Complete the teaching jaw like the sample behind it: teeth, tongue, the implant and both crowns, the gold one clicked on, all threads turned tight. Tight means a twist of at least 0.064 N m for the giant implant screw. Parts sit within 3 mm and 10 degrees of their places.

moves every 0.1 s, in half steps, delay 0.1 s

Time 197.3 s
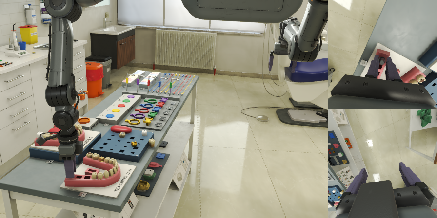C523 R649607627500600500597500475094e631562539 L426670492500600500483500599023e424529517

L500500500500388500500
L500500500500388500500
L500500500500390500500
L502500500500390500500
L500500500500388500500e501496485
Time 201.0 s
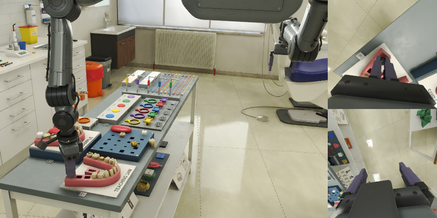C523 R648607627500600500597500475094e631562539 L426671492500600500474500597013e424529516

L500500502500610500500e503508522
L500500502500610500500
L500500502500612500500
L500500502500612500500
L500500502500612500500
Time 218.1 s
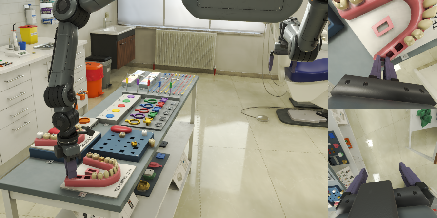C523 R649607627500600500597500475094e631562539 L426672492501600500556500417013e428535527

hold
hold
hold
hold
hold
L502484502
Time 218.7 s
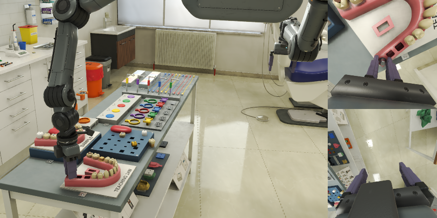C523 R648607627500600500597500475094e631562539 L426672492501600500556500417024e428535527

L504468509500498500513
L512468534500492502500
L525478558500486500500
L535488580500480500500
L538494594500476500500
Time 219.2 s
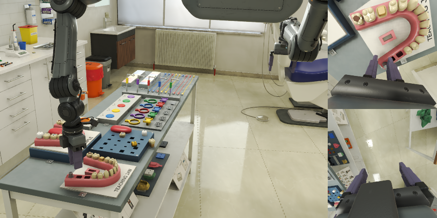C523 R649607627500600500597500475094e631562539 L431665504500600500564500423037e424526533

L543498599500476500500
L543498599500476500500
L541498597500476500500
L541498597500476498500
L541498599500478500500
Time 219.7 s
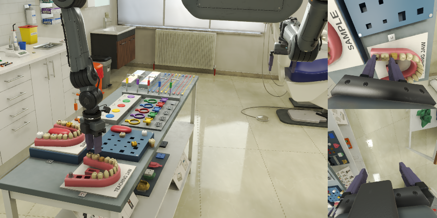C523 R649607627500600500597500475094e631562539 L442665531500600500580500440037e424521540

L541498599500478500500
L543498599500476500500
L541498597500476500500
L541498599500476500500e515514529
L541498597500476500500
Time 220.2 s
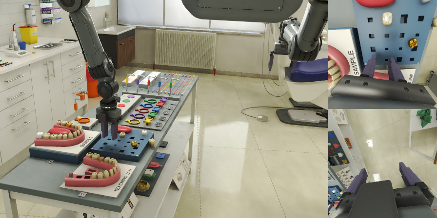C523 R648607627500600500597500475094e631562539 L453664558500600501591500459037e427524546

L539498592500478500500
L534498576500482500500
L525498556500486500500
L514500536500492500500
L508500517500496500500
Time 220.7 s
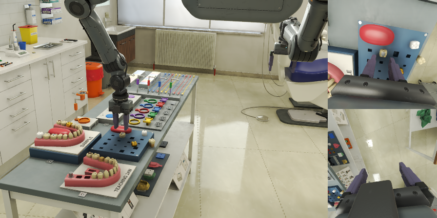C523 R649607627500600500597500475094e631562539 L462663577500600501596500473037e431529552

hold
hold
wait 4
L498500498
hold
hold
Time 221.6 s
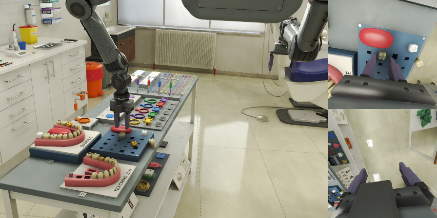C523 R649607627500600500597500475094e631562539 L462663577500600501597500474037e431529552

hold
L500514500
L500528500
L502536498500502500500
L500538498
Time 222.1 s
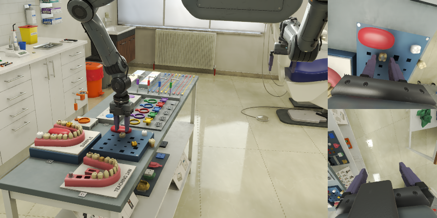C523 R649607627500600500597500475094e631562539 L462667577500600501597500474037e433531552

L498532498
L500524500
L500512500
L500504500
hold
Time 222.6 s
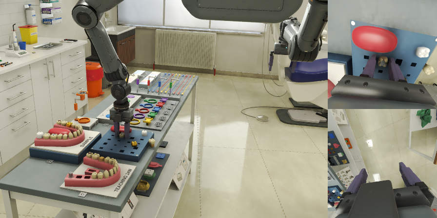C523 R649607627500600500597500475094e631562539 L461674577500600501596500473037e436537552

L500500500500500500496
hold
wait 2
L500500500500500500496
hold
L500500500500500500496
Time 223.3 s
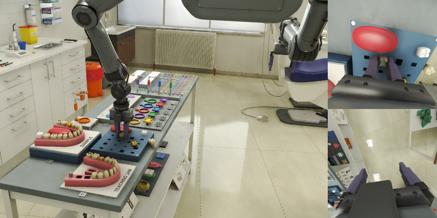C523 R649607627500600500597500475094e631562539 L461674577500600501596500473029e436537552

hold
L498500502500500500496
hold
L498500500500500500496
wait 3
L498480500
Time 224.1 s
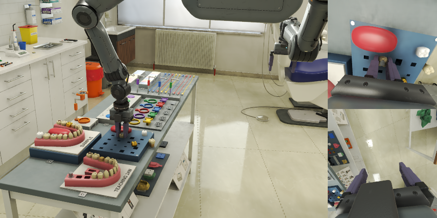C523 R649607627500600500597500475094e631562539 L461674577500600500596500473024e436537552

L498462498500498500500
L495450487500490500500
L492452467500480500500
L486466438500464500500
L481484414500450500500
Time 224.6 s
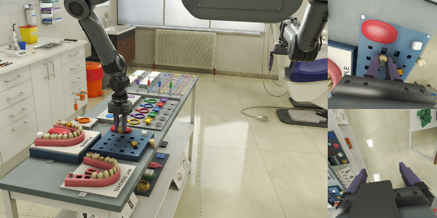C523 R648607627500600500597500475094e631562539 L459663570500600501599500489024e429527549

L477494399500440498500
L474496393500436498500
L473496389500434500500
L474498387500434500500
L472498387500434500500
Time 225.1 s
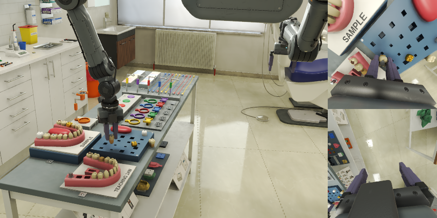C523 R648607627500600500597500475094e631562539 L453662543500600500591500542024e424521542

L471496390500434500500
L473496389500434500500
L473498389500434500500
L473498389500434500500
L474496393500436500500e502518473
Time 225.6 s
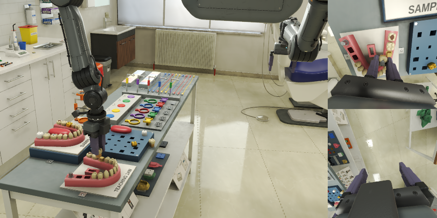C523 R649607627500600500597500475094e631562539 L445661513500600500548500588024e422521534

L478496402500442500500
L482500422500452500500
L486510446500468500500
L492520475500484500500
L500516492
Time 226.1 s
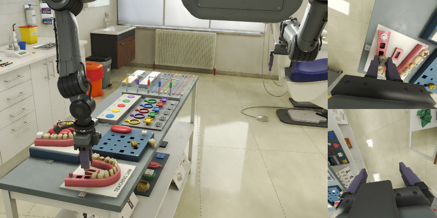C523 R648607627500600500597500475094e631562539 L440662491500600500506500600024e424527525

hold
hold
hold
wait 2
L500508500500500502500
L500518502499498504500
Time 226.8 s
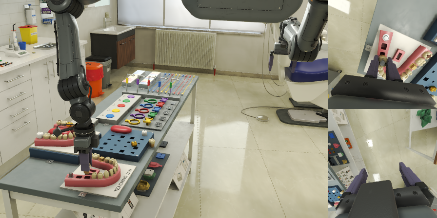C523 R648607627500600500597500475094e631562539 L440663491500600500506500600024e424528525

L502520502
L500518502500500502500
L500518500
L502520500
L500520500
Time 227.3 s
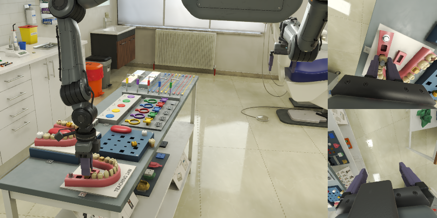C523 R649607627500600500597500475094e631562539 L440669492498600500505500600024e426532523

L500520500
L500512500
hold
hold
L500500500500500500510
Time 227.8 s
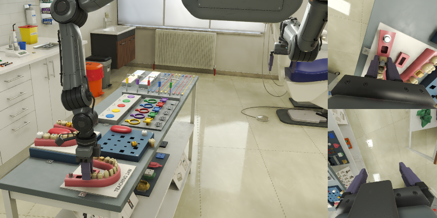C523 R649607627500600500597500475094e631562539 L440672491498600500505500600024e427534522

L500500500500500500506
hold
hold
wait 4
L500482500
L501464504500502500500
